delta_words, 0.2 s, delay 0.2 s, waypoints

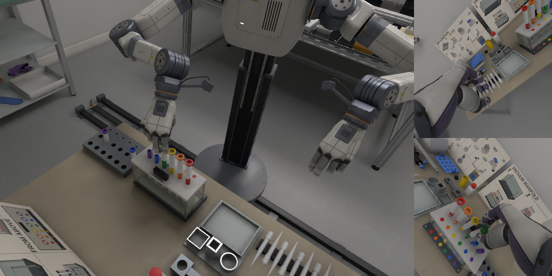R -67 582 537, -1 100 -1, -23 -1 -97, 7, tips 15 35 124, 24 57 125, 6 57 126, -10 42 56, -22 42 51. L 344 551 471, 0 100 0, 67 0 74, 16, tips 15 -31 124, 24 -62 125, 7 -63 125, -10 -40 66, -21 -39 59. Camera 1593, 6 71 70, 100 -9 0

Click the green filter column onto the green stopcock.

R down 7 tipright 1 close 7t501514495i498493497m499492496r500499501l500500500 L up 1 close 1t500500500i500500500m500501500l500500500
